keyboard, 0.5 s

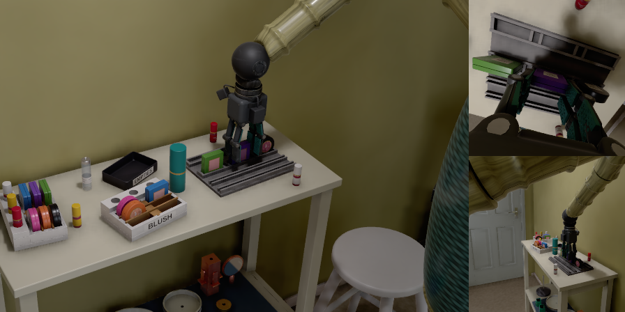R 78 894 1494, 0 100 0, 80 0 60, 53. Base. Camera 953, 3 52 85, 100 -6 0

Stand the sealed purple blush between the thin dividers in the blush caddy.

> a4 r39 s8 x3
